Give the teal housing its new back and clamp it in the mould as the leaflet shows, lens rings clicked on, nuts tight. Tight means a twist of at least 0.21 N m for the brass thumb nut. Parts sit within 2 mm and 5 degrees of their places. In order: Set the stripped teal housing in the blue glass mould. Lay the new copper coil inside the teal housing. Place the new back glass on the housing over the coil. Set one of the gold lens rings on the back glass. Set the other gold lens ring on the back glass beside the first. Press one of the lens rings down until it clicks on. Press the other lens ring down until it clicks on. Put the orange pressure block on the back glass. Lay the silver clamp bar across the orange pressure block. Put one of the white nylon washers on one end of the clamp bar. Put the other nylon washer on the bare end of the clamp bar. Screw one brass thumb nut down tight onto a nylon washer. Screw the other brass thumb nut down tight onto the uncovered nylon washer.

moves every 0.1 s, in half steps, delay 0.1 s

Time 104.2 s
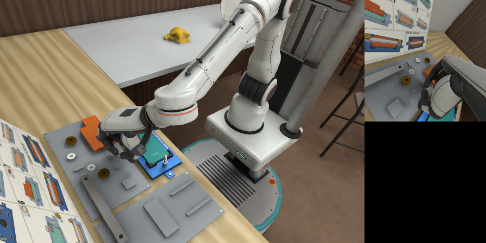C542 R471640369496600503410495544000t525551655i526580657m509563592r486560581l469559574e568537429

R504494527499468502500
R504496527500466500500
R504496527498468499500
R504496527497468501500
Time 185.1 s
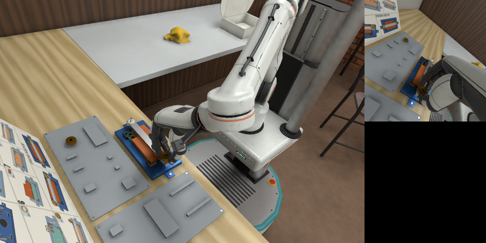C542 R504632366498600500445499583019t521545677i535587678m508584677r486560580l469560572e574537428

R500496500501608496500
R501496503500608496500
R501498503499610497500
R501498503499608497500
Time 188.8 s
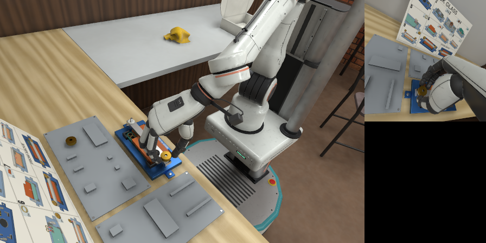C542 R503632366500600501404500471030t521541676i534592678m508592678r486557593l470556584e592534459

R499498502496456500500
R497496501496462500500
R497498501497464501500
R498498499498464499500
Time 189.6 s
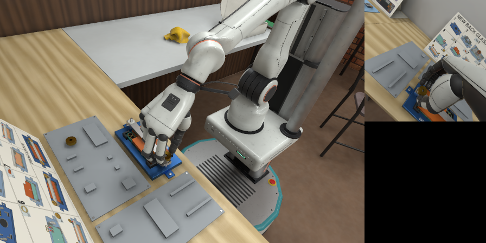C542 R503631366499600500438499421030t521541676i534592678m508592678r486557593l470556584e595534458

R498498499498458499500
R500500500498458499500
R500498500498458499500
R500500500499450497500
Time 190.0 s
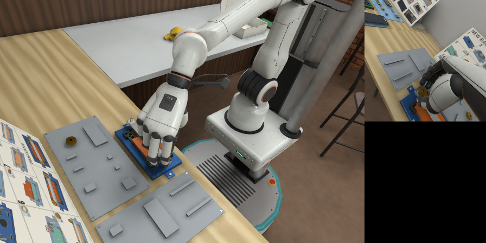C542 R503631366499600499465498406030t521541676i534592678m508592678r486557593l470556584e592533454

R498500499499440497500
R497500501499436497500
R497500501501426498500
R498500499501412498500
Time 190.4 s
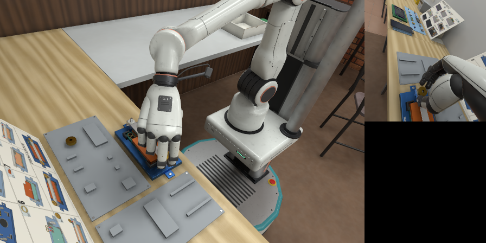C542 R503631366499600498507498400030t521541676i534592678m508592678r486557593l470556584e581533447

R498502499501412496500
R500500500501424496500
R500500500501446496500
R499500502501472496500
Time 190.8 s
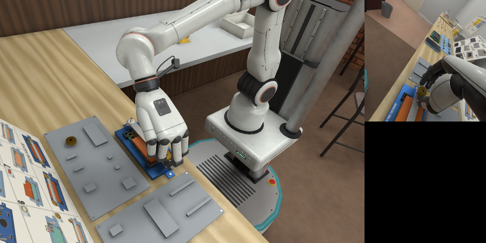C542 R503631366499600498564499423030t521541676i534592678m508592678r486557593l470556584e564537438

hold
hold
hold
hold
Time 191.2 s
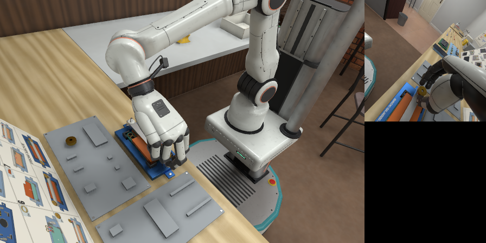C542 R503631366501600498573498432030t521541676i534592678m508592678r486557593l470556584e560538435

hold
hold
R501500503
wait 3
Rt500504500i500496500m500496500
R502498501500502500500i500495500m500495500
R502498501500504500500t500504500i500495500m501495500
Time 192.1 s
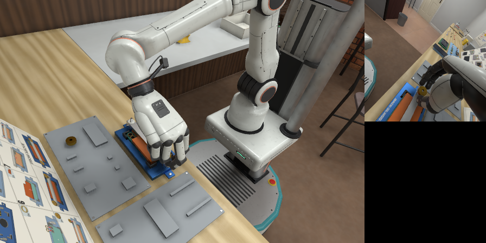C542 R503632366501600498573498432028t522541676i534591678m508591678r486557593l470556584e560538435

R502498501500506500500t500499500i500495500m501495500
R501498503500524500500i500499500m500495500
R501498503500546500500t500502500i500499500m500499500
R501498503500572500500t501510498i499497499m499498499r500500499l501500499
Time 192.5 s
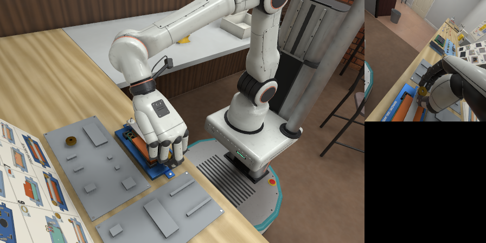C542 R503632366501600499567498426023t521541677i534586678m509586678r486557593l470556584e562537436

R500498504499590502500t501516496i498493498m499494497r500500496l501501496
R500496504499588504500t503520495i498490497m499491496
R501496503499578504500t503519495r500500496l501501496
R501496503499572504500i498489497m500490496r500500496l501501497
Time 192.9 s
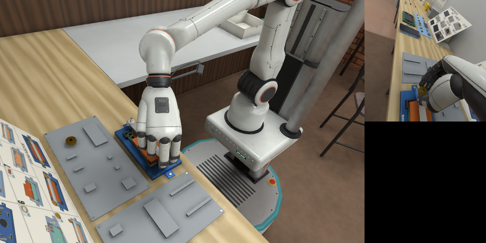C542 R503632366502600499507499400020t521544676i534586678m508585678r486557590l470557581e577534445

R501496503499564504500r500500496l500501497
R501496503499552504500r500501496l500501497
R501496503499544504500r500501496l500501497
R501496503501542503500
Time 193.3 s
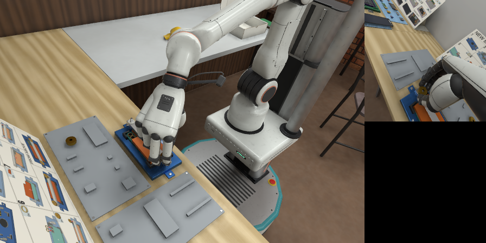C542 R503632366501600498463499407020t521544677i534586679m509585678r486557585l470558576e590533453

R501496503501542503500t502518495m500491496r499501496l500501497
R501498503501540503500
R501496503501538503500
R501496503501536503500i498489496r500502499l500500499
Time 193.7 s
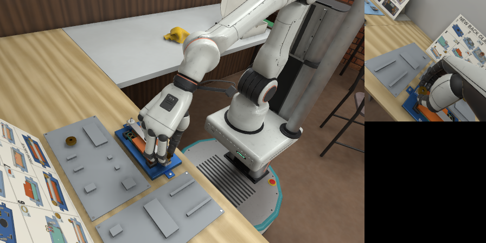C542 R503632366500600499437499423020t521544677i534586679m509585678r486558581l469559573e595534457

R501498503499536502500
R501498503500536500500
R501498503502536501500r499502499
R501498503502538501500
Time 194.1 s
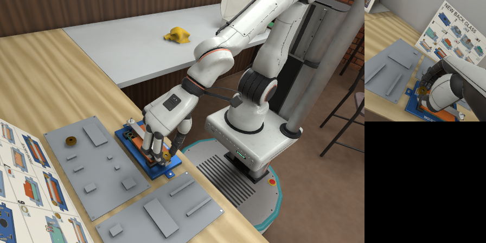C542 R503632366500600498420499440020t521544677i534586678m509586678r486560580l469559573e596534460

R501498503502544501500
R501498503502548501500
R499498502504548501500
R499498502504550501500
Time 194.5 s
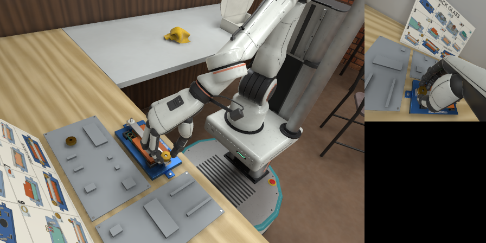C542 R503632366499600498404499473020t521545677i534586678m509586678r485561579l469559572e593534460

R502498501502566501500
R501496503502584501500
R502496501503596499500
R502498501504602500500
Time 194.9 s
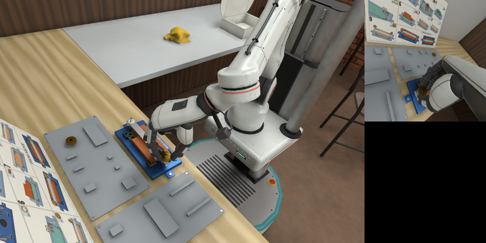C542 R504632366498600499402499518020t522544677i534586678m509585678r485561579l469559572e586533451

R502496501504604500500t500518494
R502496501503606497500
R502496501501606496500
R504496501501606498500
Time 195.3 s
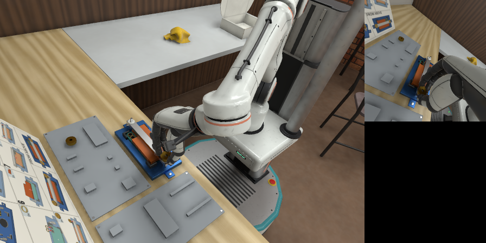C542 R504632366498600501452498588020t522544676i534586678m509585678r485561579l469559572e574537428

R504496501501608498500
R504496501500608496500
R503496503500608496500
R501498503499608497500
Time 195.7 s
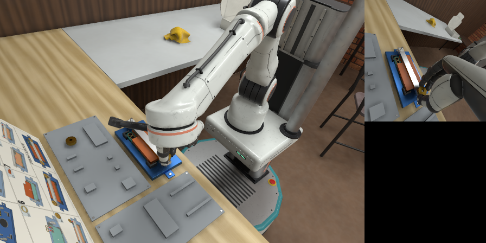C542 R504632366499600502532499595020t522544676i534586678m509585678r485561579l469559572e560545414

R501498503499604497500
R501496503497598497500
R501496503496588499500t500520495m499493497
R501496503496574499500
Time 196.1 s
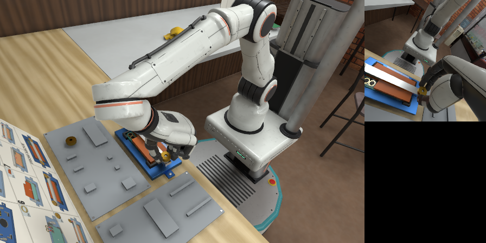C542 R504632366501600502589498546020t521543676i534585678m509584678r485561579l469559572e550549414

R501496503496554499500
R501498503496526500500
hold
R504496501t502517495i499491497
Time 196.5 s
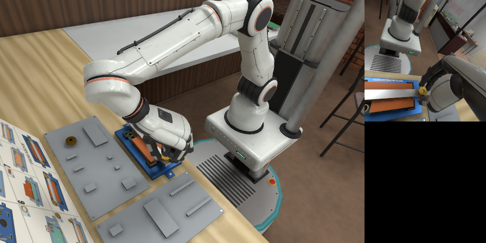C542 R503632366502600501599498515020t519544677i534585678m508585678r485561579l469559572e548548419

Rt502513497i499493498m501495498
Rt501508498i499496499m500497499
Rt500502500i499499500m500499500
R502498501498488499500t499500500i499501500m499501500
R504498501500466500500t500499500i500501500m500501500
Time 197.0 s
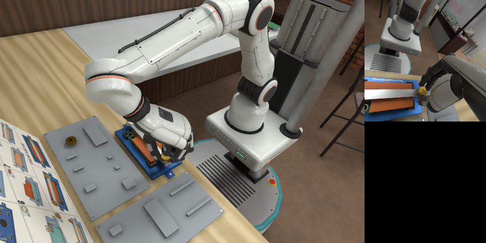C542 R504632366502600500599498516022t520542677i534586679m508585678r485561579l469559572e549547420

R504498501500444500500t500499499i500502499m500502499
R504498501500424500500t500498500i500503500m500503500
R504498501502408501500t499497499i500504500m500504500
R504498501504398501500
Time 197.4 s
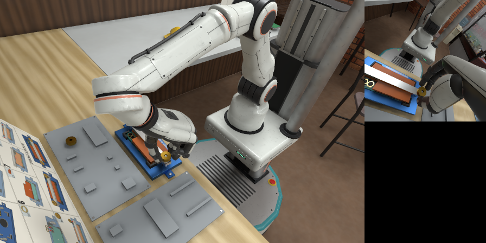C542 R504632366502600499586499551027t520540677i534588678m508587678r485561579l469559572e550548415

R502500501504394501500t500499500i500503500m500503500r500499502l500499502
R501500503504392501500t501502500r500498506l501497504
R500498504504390501500i500501500r501495507l502496506
R499496504501390503500t501502500m501501500r500498508l501498507
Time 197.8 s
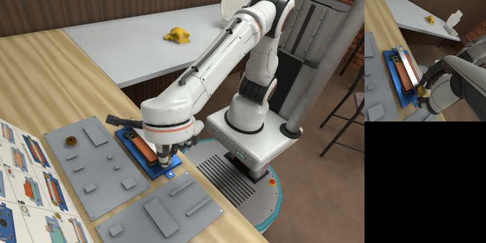C542 R504632366501600501514499599032t520539677i534592678m508592678r486559583l469557576e560545414

R499498504501392503500
R499498504501392503500t501501500r500501505l501500503
R499496504499392502500r500500503l501500502
R499496504499392502500r500500503l501500503
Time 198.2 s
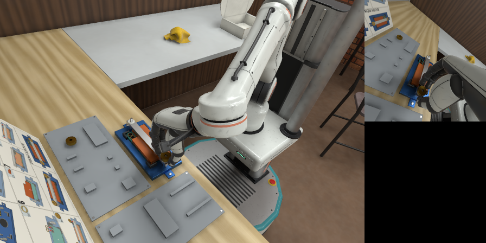C542 R504632366500600501438499579031t521540677i534592678m509592678r486558591l470555582e573537427

R499498502499394502500
R499498502497398501500
R499496502496398500500
R499496504495414502500
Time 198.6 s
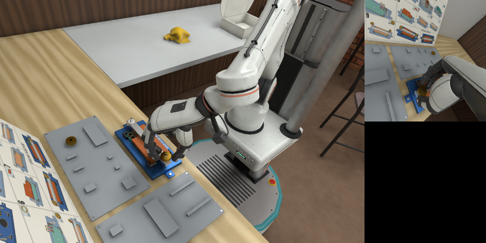C542 R503632366500600501401500511030t521540677i534592678m509592678r486558593l470556584e585533448

R501496503497438503500
R501498503497448503500
R499498502497452501500
R499498502496454500500
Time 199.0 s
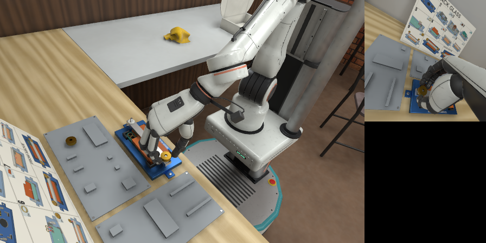C542 R504632366499600501407499464030t521540677i534592678m509592678r486558593l470556584e593534459

R497496501496458500500
R499496502497462501500
R499498502497464501500
R499500502498464499500
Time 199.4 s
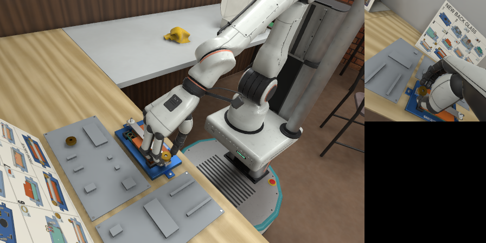C542 R504632366499600500420499440030t521540677i534592678m509592678r486558593l470556584e596534460

R497500501498464499500
R497498501498464499500
R499498502498462499500
R499498502498460499500
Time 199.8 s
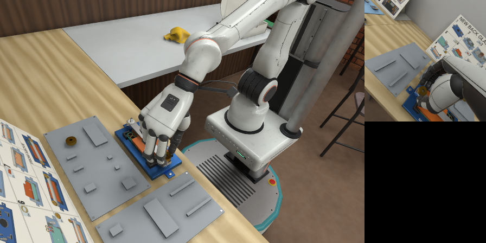C542 R503632366499600499442499418030t521540677i534592678m509592678r486558593l470556584e595534458

R497500501498458499500
R497500501500458500500
R498500499500456500500
R500500500499446497500
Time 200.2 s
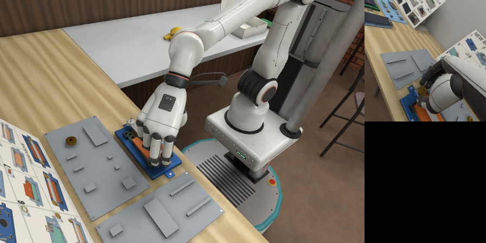C542 R503631366499600499471499404030t521540677i534592678m509592678r486558593l470556584e591533453

R499500502499438497500
R497500501499432497500
R500502500501422498500
R500502500501410498500
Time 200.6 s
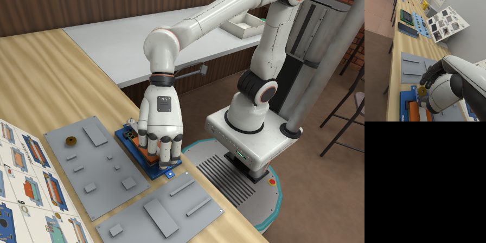C542 R503631366499600498511498401030t521540677i534592678m509592678r486558593l470556584e580533447

R497502501501414496500
R497502501501428496500
R500502500501454496500
R502500501503480497500
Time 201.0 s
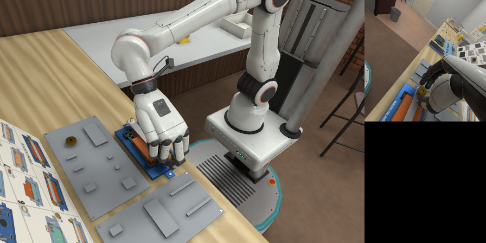C542 R503632366500600497567498426030t521540677i534592678m509592678r486558593l470556584e563537437

R501500503
hold
Ri500499500m500499500
Rt500505500i500494500m500495500
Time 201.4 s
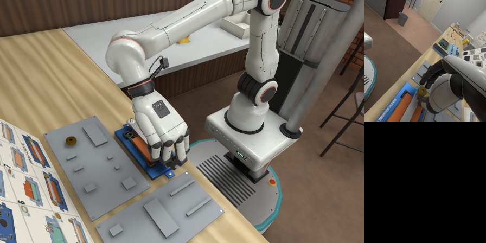C542 R503632366501600499573498432030t521540677i534592678m509592678r486558593l470556584e560538435

R501498503500502500500
Rt500501500i500494500m500495500
R502498501500504500500t500499500m500495500
R500500500500518500500i500499500m500494500
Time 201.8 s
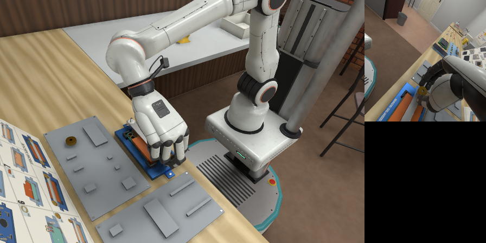C542 R503632366501600499572498431023t521542677i534587679m509587678r486558593l470556584e560538435

R499500502500538500500t501505499i499497499m500499499
R500498504500560500500t501513497i499494498m499497498r500500497l500500498
R500498504499582502500t502520495i498490497m499494496r500500496l501500496
R500496504499592504500t503520494m499492496r500500496l501501496
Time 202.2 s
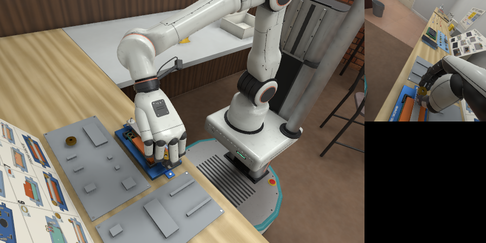C542 R503632366502600500545499411021t520543677i534585678m509585678r486558592l470556583e566536439

R501496503499584504500i498489497m500491497r500500496l501501496
R501496503499574504500r500500496l501501496
R501496503499566504500r500501496
R503496503499556504500r500501496l500501497
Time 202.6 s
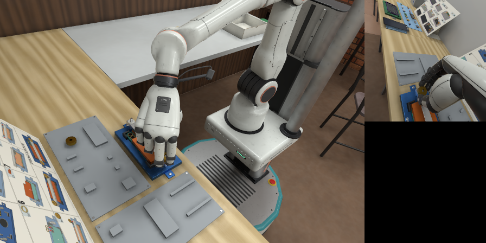C542 R503632366501600499486499401020t521544676i534585679m509585678r486557586l470557578e583533449

R503496503499548504500r500501496l500501497
R501498503499542504500
R501498503501540503500i498489496m499491496r499501497l500501497
R501498503501540503500
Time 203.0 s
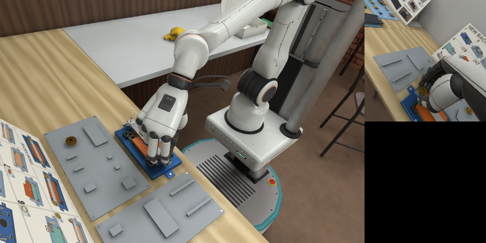C542 R503632366500600498452498412020t521544676i534586679m509585678r486558582l470558574e593533455

R501498503501538503500r499502498l500501498
R501496503500538500500
R501498503500538500500
R502498501502536501500
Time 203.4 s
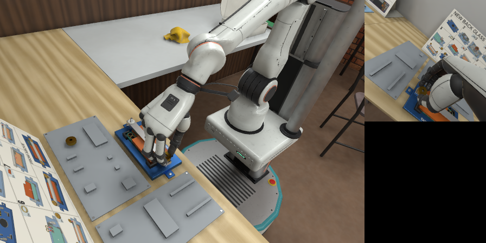C542 R503632366500600498429499430019t521544676i534586678m508585678r485560580l469559572e596534459

R502498501502536501500
R501498503502538501500
R501498503502542501500
R502498501502546501500
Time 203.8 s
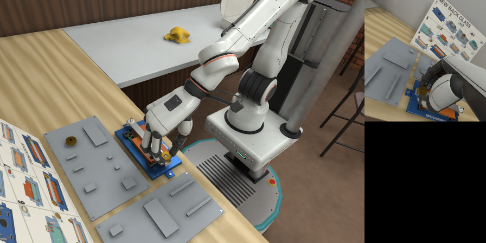C542 R503632366500600498412499453019t521545676i534586678m508585678r485560580l469559572e595534460

R501498503502548501500
R499498502504548501500
R500498500504560501500
R502498501502578501500
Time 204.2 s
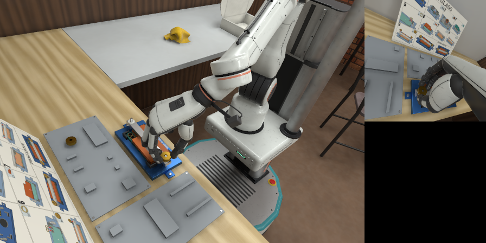C542 R503632366499600499401499488019t522544676i534586678m508584678r485560580l469559572e591534458

R502498501503592499500
R502496501503600499500
R502496501503604499500
R502496501503606499500
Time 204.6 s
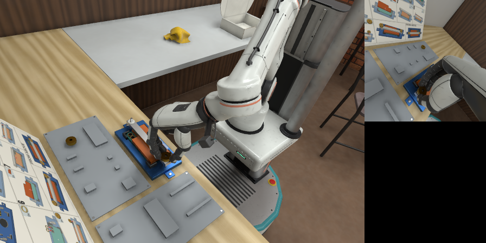C542 R504632366498600499412499547019t522544676i534586678m508584678r485560580l469559572e582534442

R502496501503608497500t501518495i497488496m500493497r500501499
R502496501501608496500
R502496501501606496500
R504496501500608496500
